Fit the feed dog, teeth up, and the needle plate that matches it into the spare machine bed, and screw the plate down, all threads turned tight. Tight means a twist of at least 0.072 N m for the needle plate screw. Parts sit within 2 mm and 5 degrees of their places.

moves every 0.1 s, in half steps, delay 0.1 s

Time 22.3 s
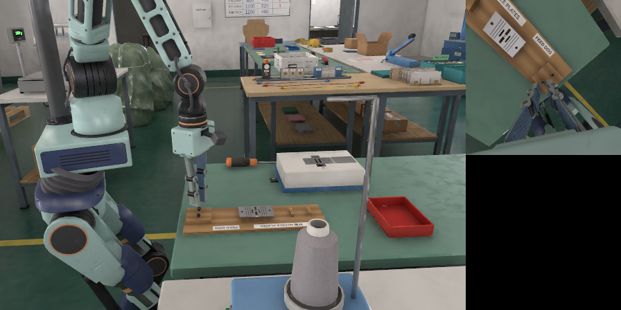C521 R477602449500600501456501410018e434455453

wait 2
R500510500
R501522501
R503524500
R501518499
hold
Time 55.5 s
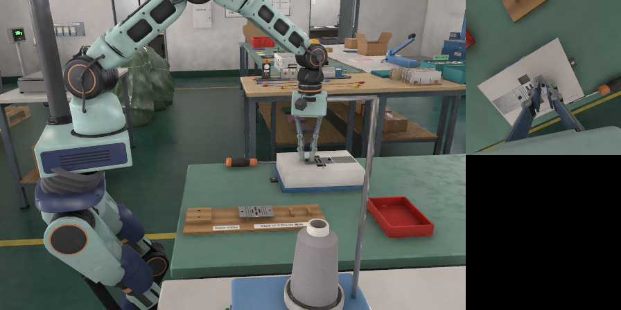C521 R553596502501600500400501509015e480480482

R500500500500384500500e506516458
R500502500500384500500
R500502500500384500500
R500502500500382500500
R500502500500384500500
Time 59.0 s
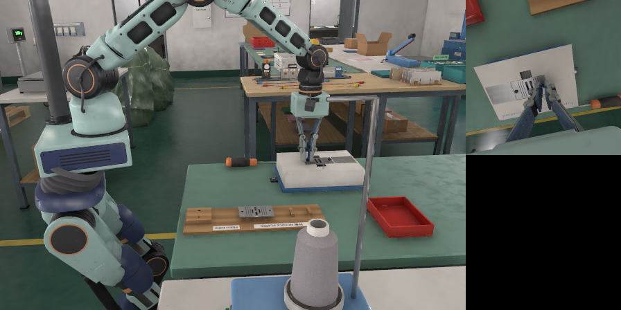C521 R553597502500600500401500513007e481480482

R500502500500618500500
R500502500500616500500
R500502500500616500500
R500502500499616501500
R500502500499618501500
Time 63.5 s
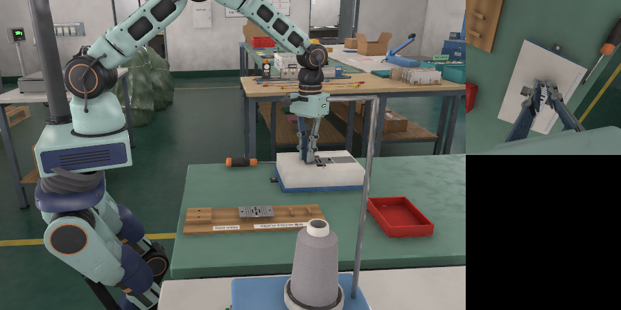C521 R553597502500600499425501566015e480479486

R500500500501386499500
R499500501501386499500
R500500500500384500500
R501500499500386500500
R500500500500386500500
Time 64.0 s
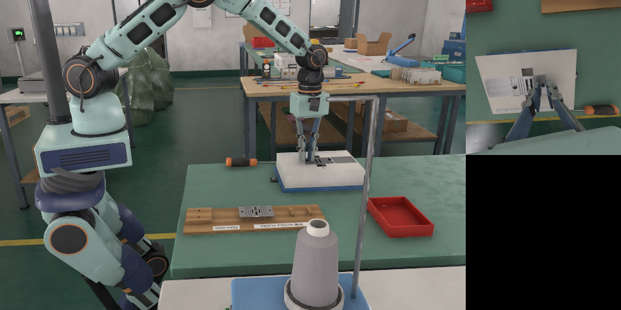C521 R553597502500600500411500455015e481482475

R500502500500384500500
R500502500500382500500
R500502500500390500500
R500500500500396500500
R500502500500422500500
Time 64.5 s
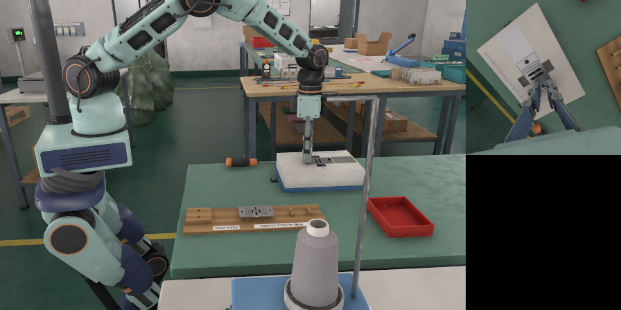C521 R553597502500600500485500401015e482486469

R500500500500462500500
hold
R500500500
hold
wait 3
R500500500500500500485
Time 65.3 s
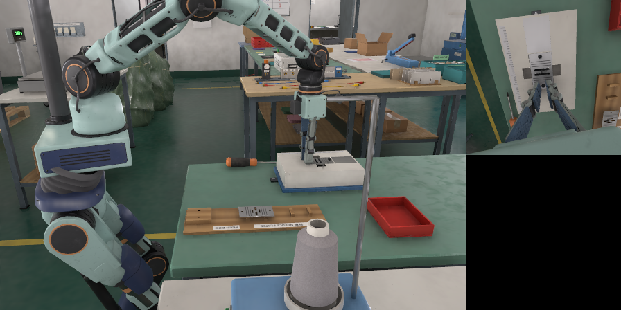C521 R553597502500600500521500402015e482488466

hold
hold
hold
hold
hold
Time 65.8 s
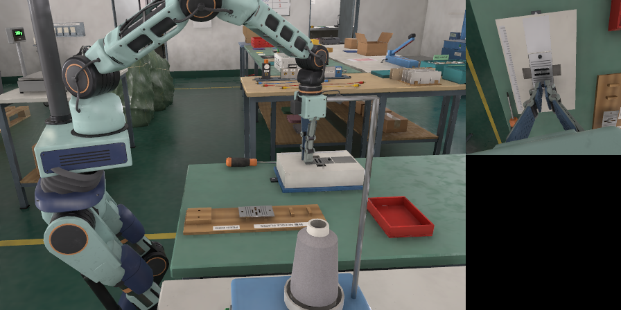C521 R553597502500600500521500402008e482488466

R500500500501524501500
R500500500501564501500
R500500500500594500500
R500502500500608500500
R500502500499616501500
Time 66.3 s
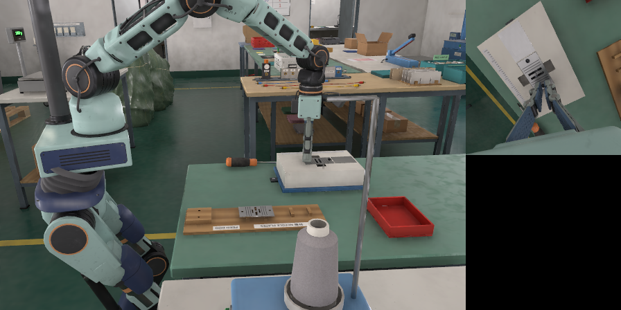C521 R553597502500600501469501405008e482486469

R500502500499616501500e497486531
R500502500497618500500
R500502500497618500500
R500502500500616500500
R500502500500620500500
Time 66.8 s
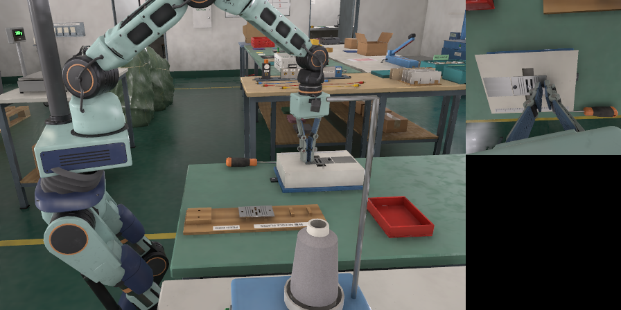C521 R553597502500600500401500484008e481482478

R500502500499618501500
R500502500499618501500
R500502500500618500500
R500502500500620500500
R500502500499618501500
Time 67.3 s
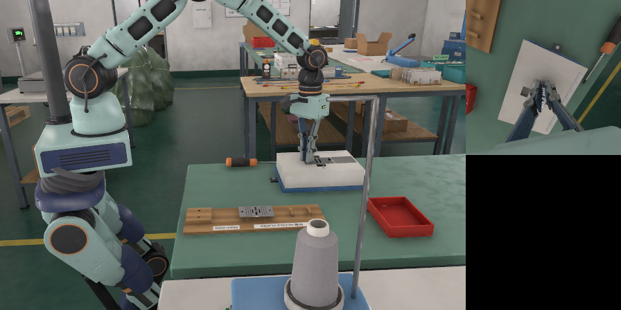C521 R553597502501600500452500587008e480479490

R500502500499618501500
R500502500499616501500
R500502500499620499500
R500502500497618500500
R500502500499618501500
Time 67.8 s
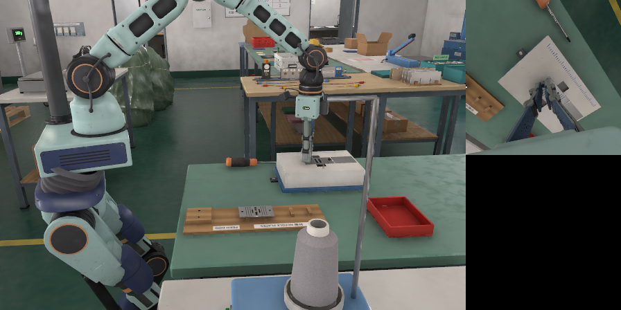C521 R553597502500600500558500582008e479479500

R500502500500616500500
R500502500499618499500e497504528
R500502500497612500500
R500502500500608500500
R500502500500594500500
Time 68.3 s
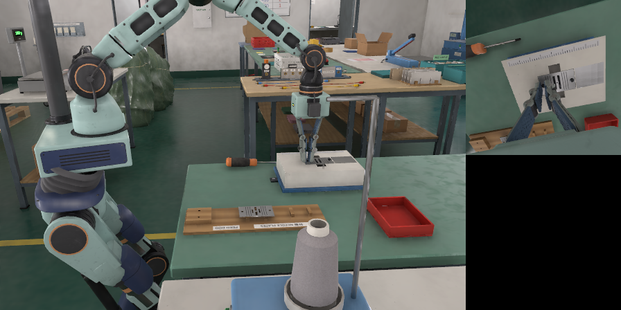C521 R553597502500600500600500500008e479480507

R500502500500582500500
R500502500499574501500
R500502500499568501500
R500502500500568500500
R500500500499568499500
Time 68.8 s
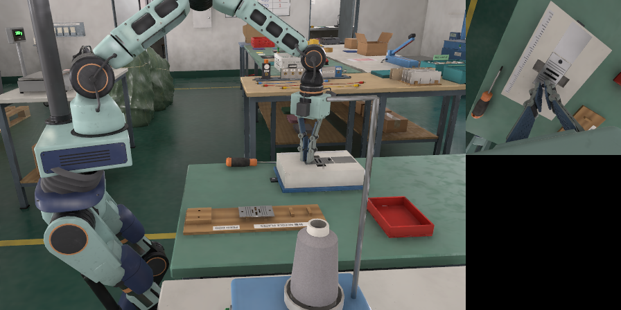C521 R553597502500600501569501428008e478483514

R499500499499570499500
R500500500499568501500
R500500500500568500500
R500500500500570500500
R500500500500554500500
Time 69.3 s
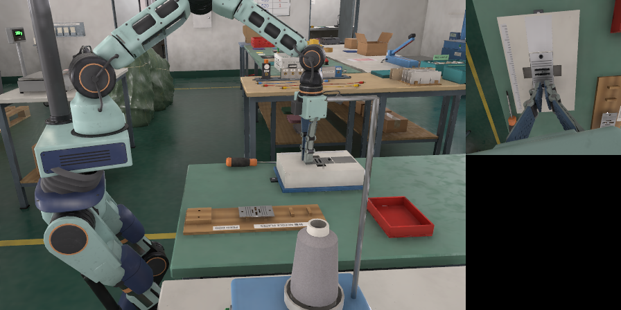C521 R553597502500600501518501402008e478485518

R500500500499526501500
R500498500499506501510
R500498500500500500507
hold
hold
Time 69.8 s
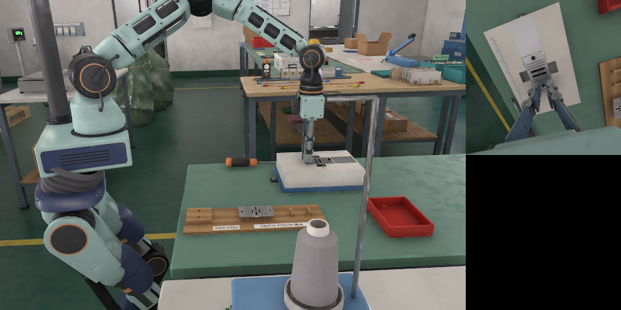C521 R553597502500600500500500400015e478486520

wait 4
R500496500499458499500
R500490500499416499500
R500488500500396500500
R503490500500388500500
R503492500500382500500
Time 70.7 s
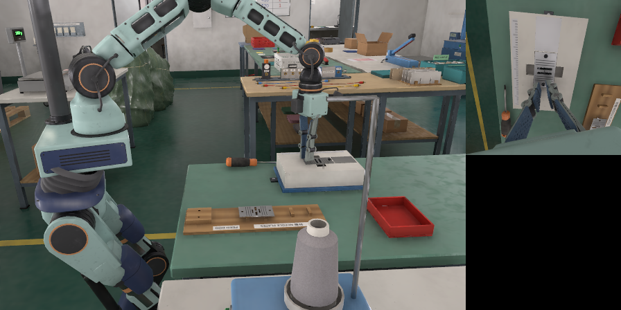C521 R553595502500600500558500418015e477482515

R504492501501382501500
R510494501501384501500
R514496500500382500500
R517496500501384499500
R520496500501382501500
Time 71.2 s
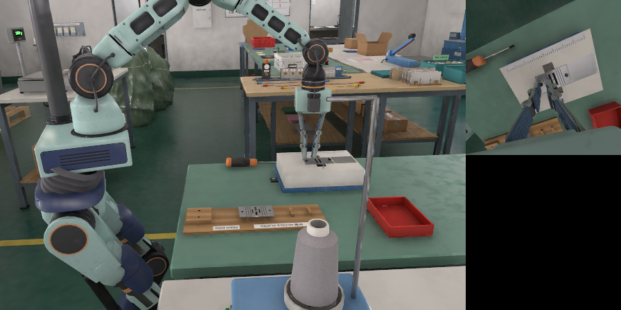C521 R555594503500600499599500514015e479480505

R523498500501384501500
R524502502500382500500
R524502502501382499500
R525500503501382501500
R525500500500382500500
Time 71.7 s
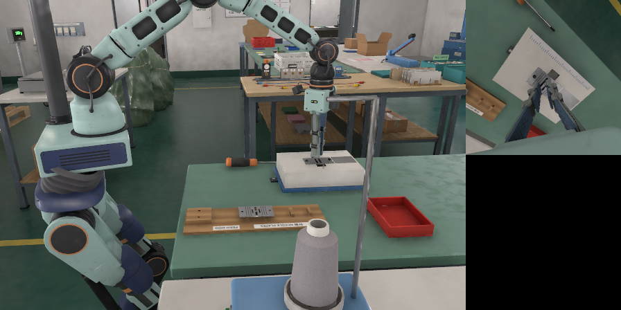C521 R561593503500600500533500594015e484485496

R524502502500382500500
R521500502501386499500
R521500502501384499500
R517500500500384500500
R516502502500382500500
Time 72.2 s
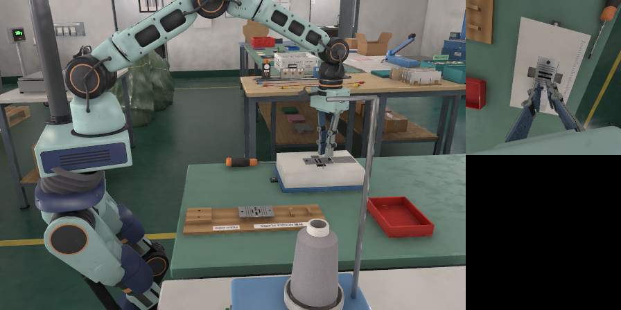C521 R567593503500600500439500579015e487489491

R511502500500384500500
R507502499500382500500
R503502500500382500500
R500504500500382500500
R500506500501384501500
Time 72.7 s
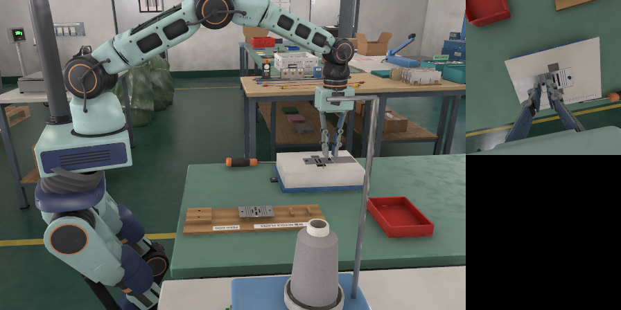C521 R570594503500600499402500481015e489494485

R501508501501382501500
R500508500501384499500
R499510501501384499500
R500508500500392500500
R500508500500404500500
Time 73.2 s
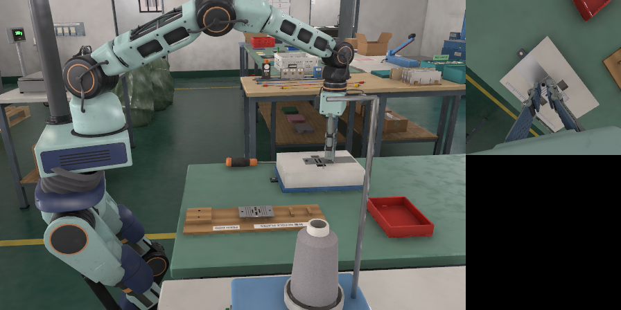C521 R570596503500600500482500402015e490498477

R500506500500442500500
hold
R501500501500498500500
hold
hold
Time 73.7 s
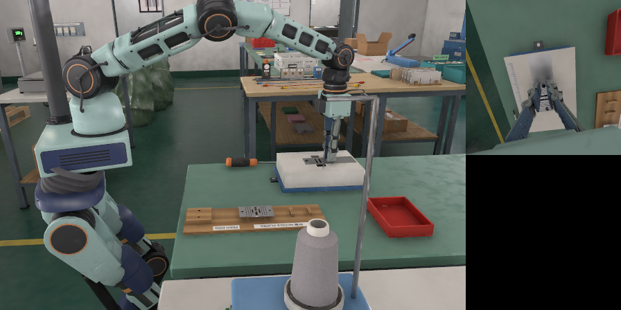C521 R570597503500600500517500402015e491499476

hold
hold
R499500499500500500485
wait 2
R501498501
R501500501500522500500
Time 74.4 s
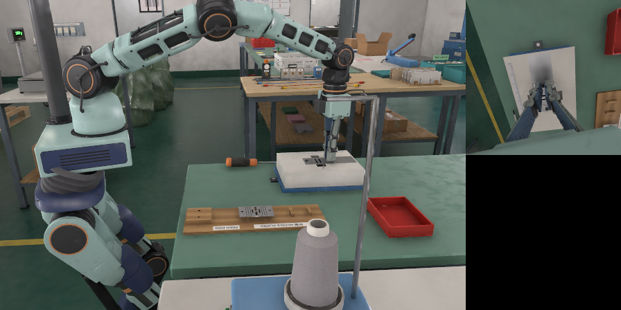C521 R570597503500600500517500401008e491499476

R501500501501562499500
R501500501501594499500
R501500501500610500500
R501500501499616501500
R500500500499616499500e498490518
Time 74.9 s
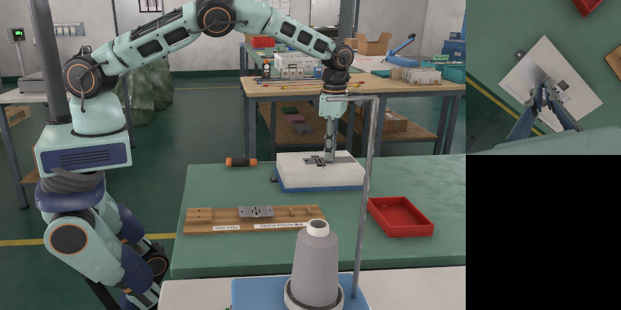C521 R570597503500600500447500415008e490497479

R500500500499614499500
R500502500500616500500
R500502500499616501500
R500502500499616501500
R500502500500618500500
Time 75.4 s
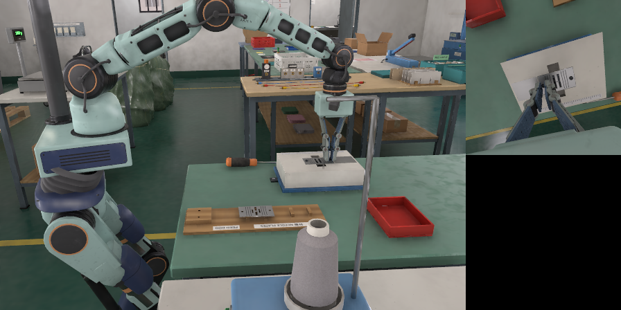C521 R570597503500600500402500519008e490495487

R500502500500616500500
R500502500500618500500
R500502500499618501500
R500502500499618501500
R499502501499616501500
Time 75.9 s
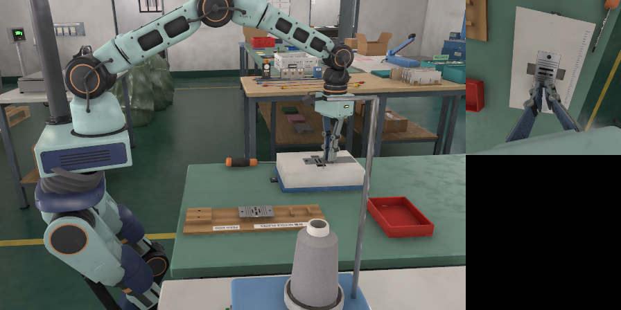C521 R570597503500600500462500593008e489494492

R499502501499614499500
R499502501500616500500
R499502501500618500500
R499502501499616501500
R499500501499614501500
